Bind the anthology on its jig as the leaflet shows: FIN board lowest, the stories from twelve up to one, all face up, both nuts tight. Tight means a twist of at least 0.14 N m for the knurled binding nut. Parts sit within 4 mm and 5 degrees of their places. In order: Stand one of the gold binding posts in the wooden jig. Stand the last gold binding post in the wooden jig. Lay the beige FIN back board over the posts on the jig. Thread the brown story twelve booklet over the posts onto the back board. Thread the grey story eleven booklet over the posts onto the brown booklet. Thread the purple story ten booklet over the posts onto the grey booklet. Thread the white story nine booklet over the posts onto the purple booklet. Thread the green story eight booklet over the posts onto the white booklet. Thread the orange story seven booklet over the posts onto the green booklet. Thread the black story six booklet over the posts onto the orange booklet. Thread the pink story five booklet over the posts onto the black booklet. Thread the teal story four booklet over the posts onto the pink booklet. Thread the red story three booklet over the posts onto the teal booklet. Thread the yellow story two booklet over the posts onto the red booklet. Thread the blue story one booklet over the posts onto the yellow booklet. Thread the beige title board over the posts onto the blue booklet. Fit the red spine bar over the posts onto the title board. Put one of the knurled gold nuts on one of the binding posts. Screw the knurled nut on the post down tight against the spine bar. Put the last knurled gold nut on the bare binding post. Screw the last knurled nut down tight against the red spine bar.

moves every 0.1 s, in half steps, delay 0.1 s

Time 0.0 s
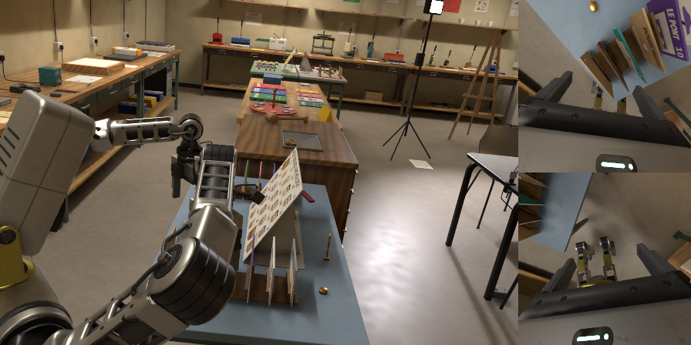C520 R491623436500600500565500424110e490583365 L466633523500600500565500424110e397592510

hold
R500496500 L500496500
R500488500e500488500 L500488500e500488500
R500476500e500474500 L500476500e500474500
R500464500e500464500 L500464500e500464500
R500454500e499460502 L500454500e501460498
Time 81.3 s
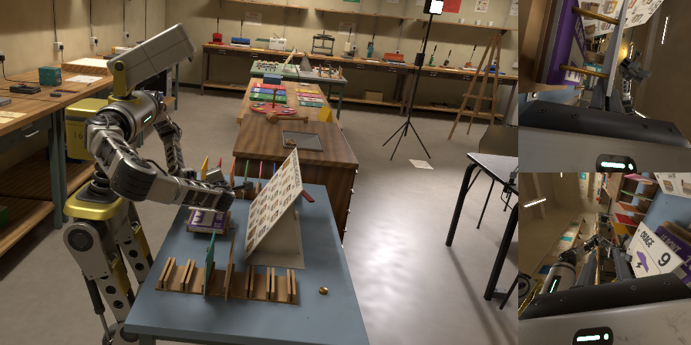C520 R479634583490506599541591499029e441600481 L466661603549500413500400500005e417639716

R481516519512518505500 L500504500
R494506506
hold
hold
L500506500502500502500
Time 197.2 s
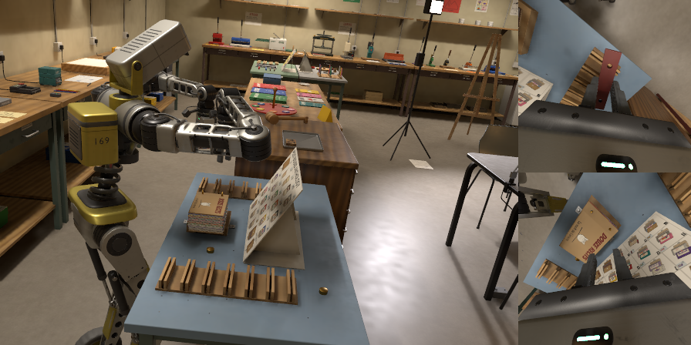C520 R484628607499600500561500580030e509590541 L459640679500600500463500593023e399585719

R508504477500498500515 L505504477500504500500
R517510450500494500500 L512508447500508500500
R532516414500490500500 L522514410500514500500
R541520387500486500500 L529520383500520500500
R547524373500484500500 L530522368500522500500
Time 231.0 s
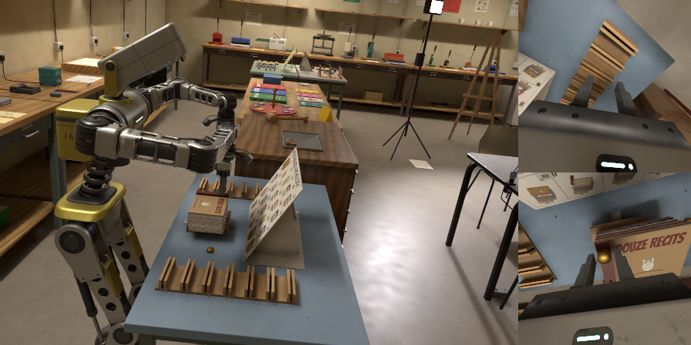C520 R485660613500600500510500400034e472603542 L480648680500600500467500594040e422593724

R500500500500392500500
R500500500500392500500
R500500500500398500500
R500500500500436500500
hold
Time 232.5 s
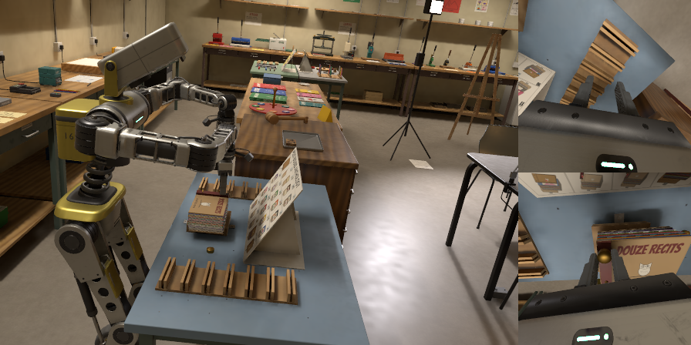C520 R485660613500600500503500400024e472603542 L479648680500600500467500594040e422593724

R500500498500610500500
R500500500498610500500
R500500500498608500500
R500500500500608500500
R500500500500610500500
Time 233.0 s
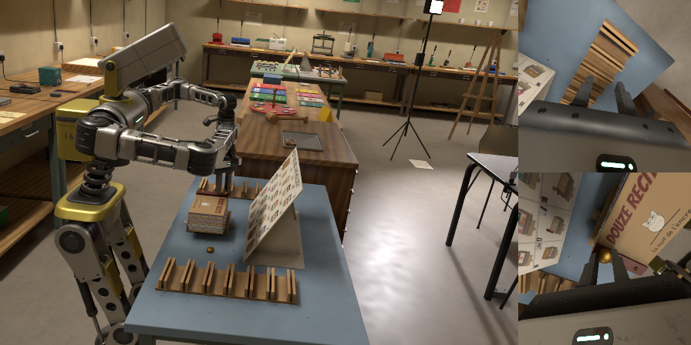C520 R485660613500600500416500446024e472605542 L480648680500600500467500594040e422593724

R500500500500610500500
R500500500498610500500
R500500500498610500500
R500500500500608498500
R502500500500608498500
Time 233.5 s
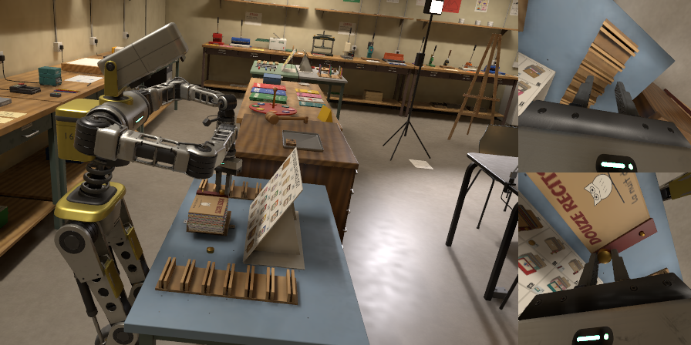C520 R485660613499600500412500547024e471608542 L479648680500600500467500594040e422593724

R502500498500610500500e496520500
R500502498498610500500
R500502498498608500500
R500502498498608500500
R500502498498610500500
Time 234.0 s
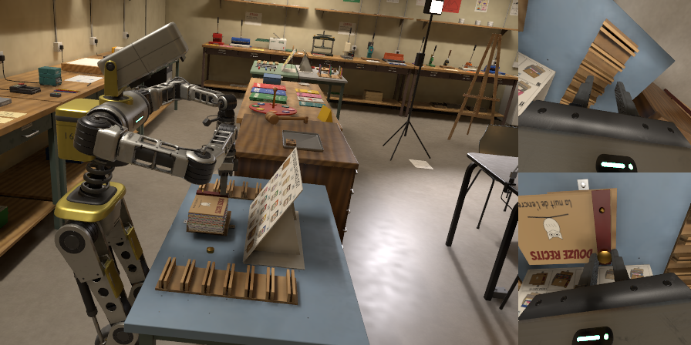C520 R485660613500600500495500600024e470612542 L479648680500600500467500594040e422593724

R500502500498610500500
R500502500500610500500
R500502498500608500500
R500502500500608500500
R500502500500602500500
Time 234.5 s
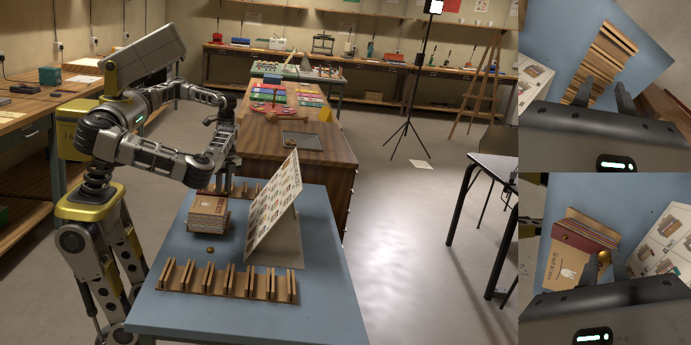C520 R485660613500600500584500554024e470615543 L479648680500600500467500594040e422593724

R500502500500564500500
hold
hold
hold
R500500500500452500510
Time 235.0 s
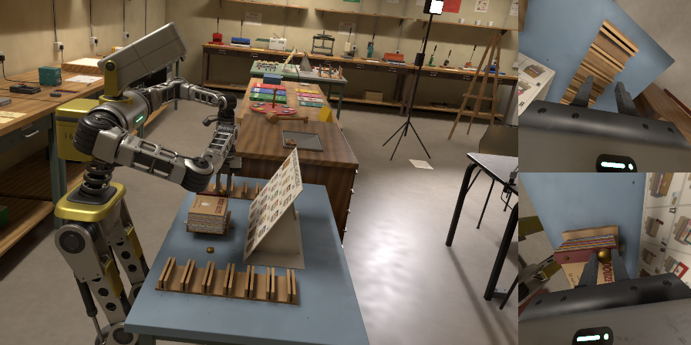C520 R485660613500600500600500508024e469617543 L479648680500600500467500594040e422593724

R500500500500406500500
R500500502500390500500
R502500502500388500500
R500500500500388500500
R500498500500388500500
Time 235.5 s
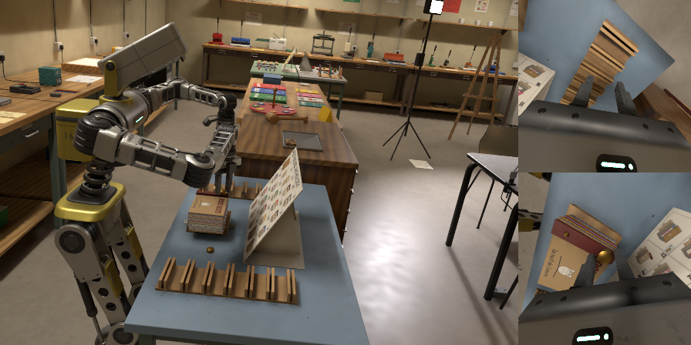C520 R485660613499600500565501576034e470614543 L479648680500600500467500594040e422593724

R500500500500388500500
R500500500502390500500
R500500500502390500500
R500500500500388500500
R500500502500388500500
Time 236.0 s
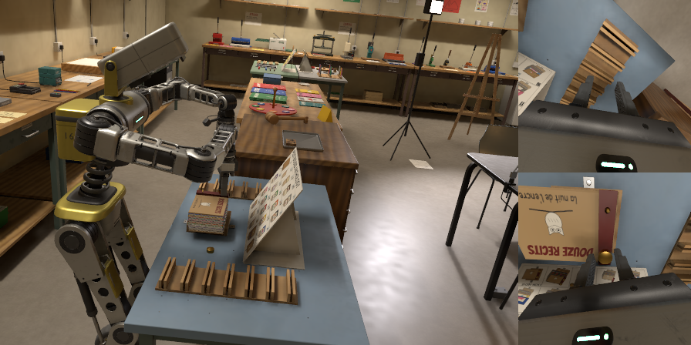C520 R485660613500600500466500594034e471610542 L480648680500600500467500594040e422593724

R500500502500388500500
R500498500500390500500e500496498
R500500500500390500500
R500500500500388500500
R500500500500388500500
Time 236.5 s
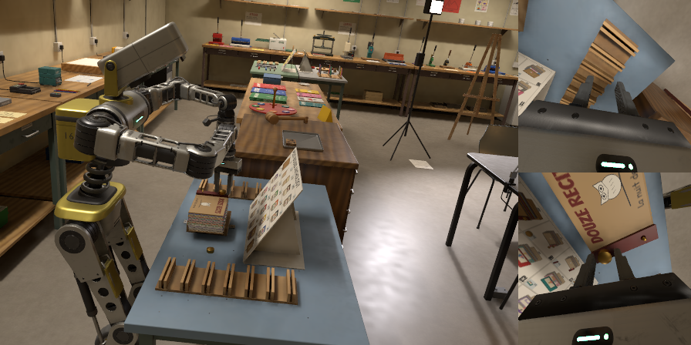C520 R485660613500600500401500515034e471607542 L480648680500600500467500594040e422593724

R500500500500390500500
R500500500500398500500
R500500500500436502500
R500500500500478502500
R500500500500496500500
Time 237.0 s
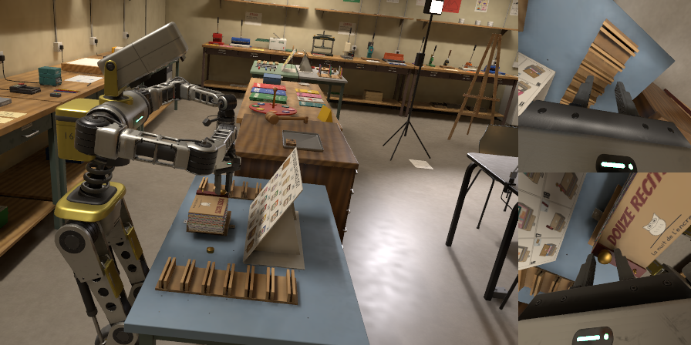C520 R485660613500600500427500431034e472605542 L479648680500600500467500594040e422593724

hold
R500500500500508500466
R500500500500548500500
R500500500500590500500
R500500500500608500500
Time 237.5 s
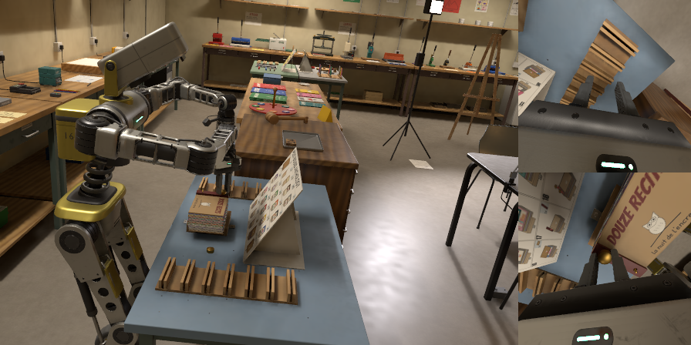C520 R485660613500600500419500442024e472605542 L480648680500600500467500594040e422593724

R500500500500612500500
R500500500500612500500
R500500500500612498500e498516500
R500500500500612498500
R502500500500612500500
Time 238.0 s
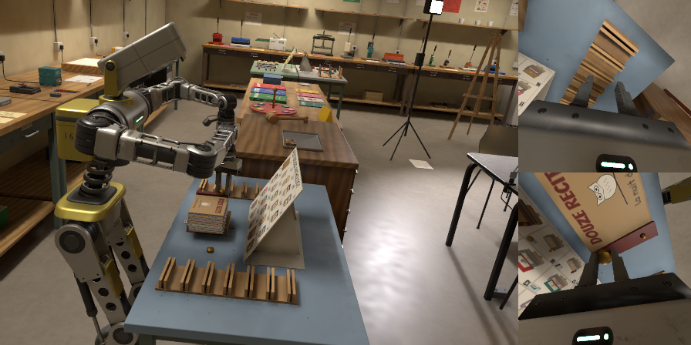C520 R485660613500600500409500542024e471608542 L479648680500600500467500594040e422593724

R502500500500612500500
R500500500498612500500
R500500498498612498500
R502500498498612498500
R500500498500612500500
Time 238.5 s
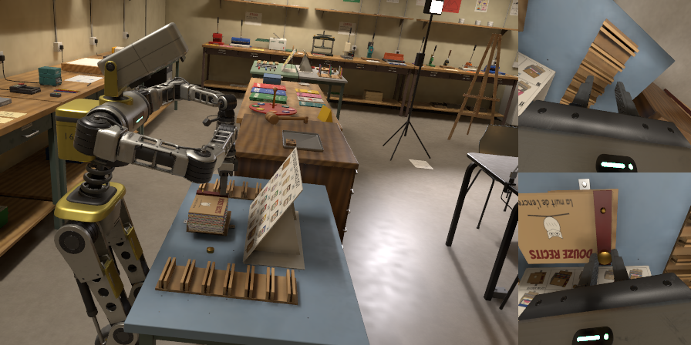C520 R485660613500600500493500600024e471611542 L480648680500600500467500594040e422593724

R500500500500612500500
R500500500500612500500
R500502500500614500500e493524505
R500502500500614500500
R498502500500604500500
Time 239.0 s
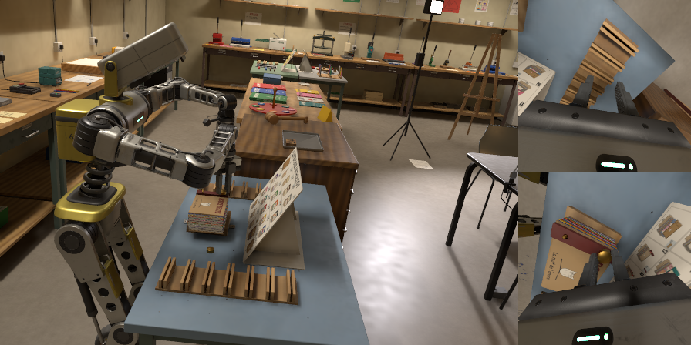C520 R485660613500600500584500555025e470615543 L480648680500600500467500594040e422593724

R500502500500566500500
R500500500
hold
hold
R500500500500502500521
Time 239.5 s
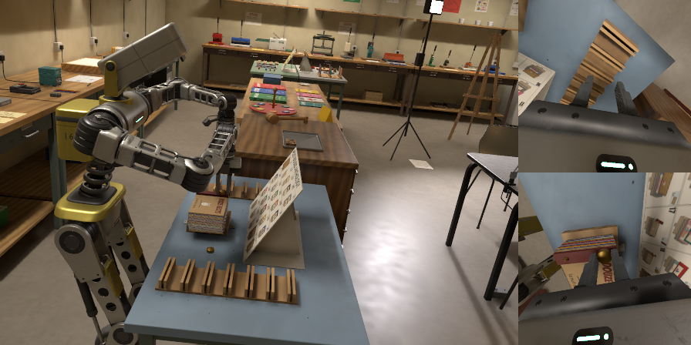C520 R485660613500600500600500508024e469618544 L479648680500600500467500594040e422593724

hold
hold
hold
R500492500
R500478500
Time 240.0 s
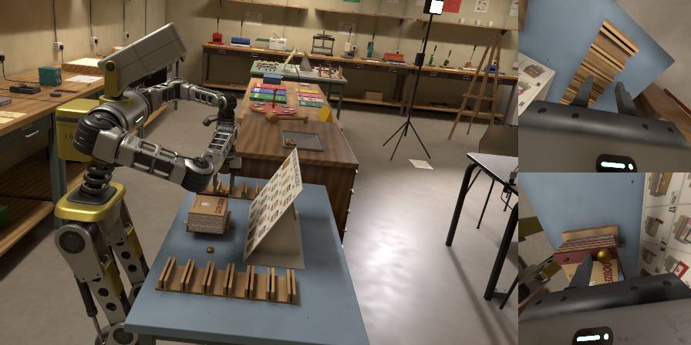C520 R485660613500600500600500507045e469618544 L479648680500600500467500594040e422593724

R500456496500492500500
R503430488500480500500e513450491
R509416473502460500500e517416469
R514418453502436500500e513400449
R514426441502418500500e502406436 Le502504500
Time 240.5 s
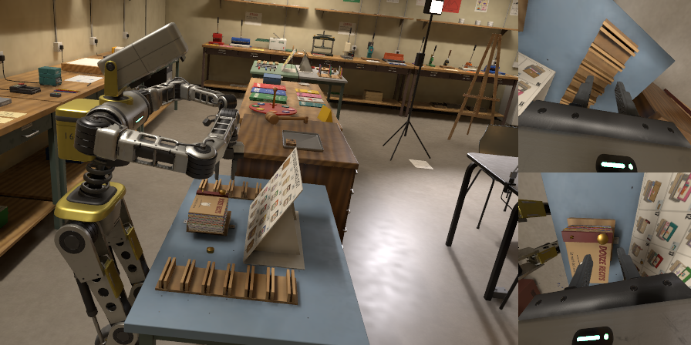C520 R486643608501600501595499530045e472606540 L480648680500600500467500594040e422593724

R512436437504412500500e494430437
R508452436502410500500e490468439
R504472434500408500500e486478438
R502494434500408498500e483482440
R500514434500408498500e480502436
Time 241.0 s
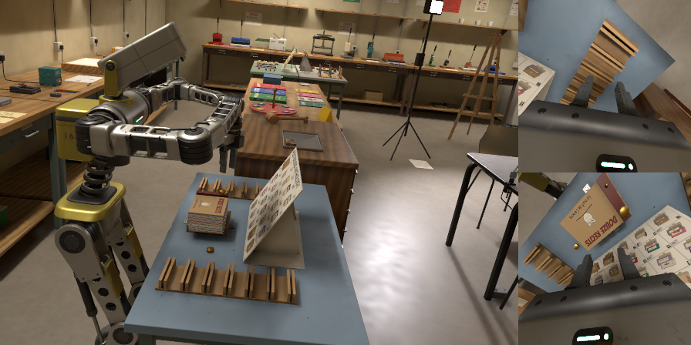C520 R489630591500600503540498591045e470590523 L480648680500600500467500594040e422593724

R494538433500408498500
R492562433500408498500
R488584435498406498500
R484602434498406498500
R482616436498408498500
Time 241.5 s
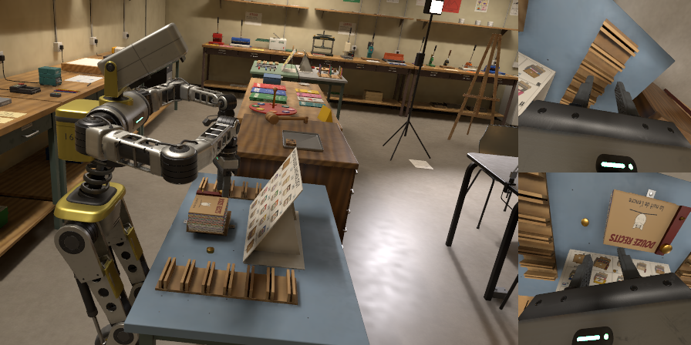C520 R487646572500600502454498589045e463597505 L480648680500600500467500594040e422594724

R478626436498410498500
R479612446498422500500
R485580462498444500500
R492546479498468500500
R497518492
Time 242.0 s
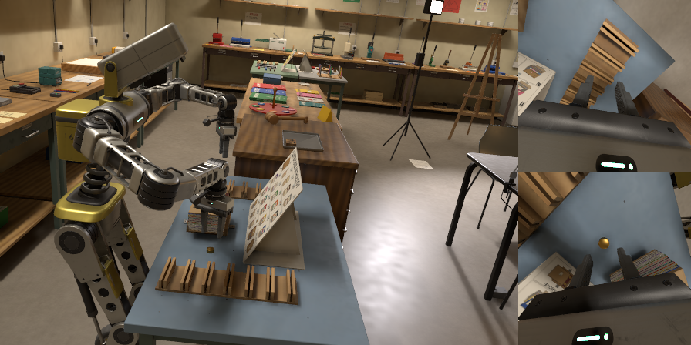C520 R482674558500600500408500540045e453610493 L479648680500600500467500594040e422594724

R498504498500498500500
hold
hold
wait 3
R502498502
hold
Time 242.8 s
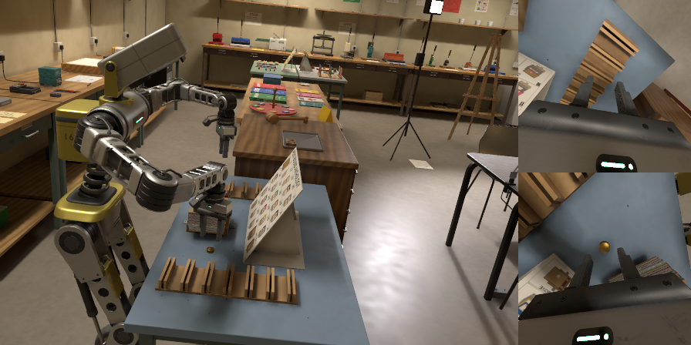C520 R481675558500600500407500537045e452611492 L479648680500600500467500594040e422594724

hold
hold
R500510500
R500524500
R500540500
R502548502500500498500
